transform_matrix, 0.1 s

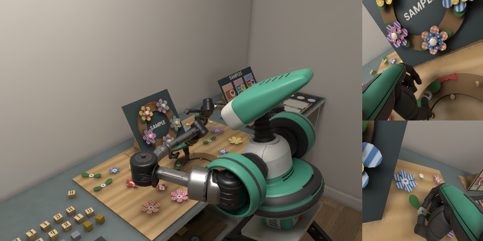R 597 -274 44, 2 -1 -100, 80 -60 2, 7, tips 18 30 106, 18 61 108, 6 43 71, -10 41 64, -21 39 57. L 491 11 46, 2 1 -100, -94 -33 -2, 18, tips 17 -24 106, 17 -70 107, 7 -44 75, -10 -40 66, -22 -39 60. Base. Camera -290 842 829, 60 -66 -45, -75 -67 -2
right matrix: 0.597 0.802 0.019 0.597 0.802 -0.597 -0.008 -0.274 0.004 0.020 -1.000 0.044; gripper: 0.007; thumb: 0.018 0.030 0.106; index: 0.018 0.061 0.108; middle: 0.006 0.043 0.071; ring: -0.010 0.041 0.064; little: -0.021 0.039 0.057
left matrix: 0.330 -0.944 0.016 0.491 -0.944 -0.330 0.008 0.011 -0.002 -0.017 -1.000 0.046; gripper: 0.018; thumb: 0.017 -0.024 0.106; index: 0.017 -0.070 0.107; middle: 0.007 -0.044 0.075; ring: -0.010 -0.040 0.066; little: -0.022 -0.039 0.060
base: 0.000 0.000 0.000

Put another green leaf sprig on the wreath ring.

right matrix: 0.597 0.802 0.019 0.596 0.802 -0.597 -0.009 -0.274 0.004 0.020 -1.000 0.044; gripper: 0.006; thumb: 0.017 0.030 0.106; index: 0.018 0.059 0.107; middle: 0.006 0.043 0.072; little: -0.021 0.039 0.058
left matrix: 0.297 -0.955 0.016 0.495 -0.955 -0.297 0.007 0.020 -0.002 -0.018 -1.000 0.069; thumb: 0.016 -0.024 0.106; little: -0.021 -0.039 0.059
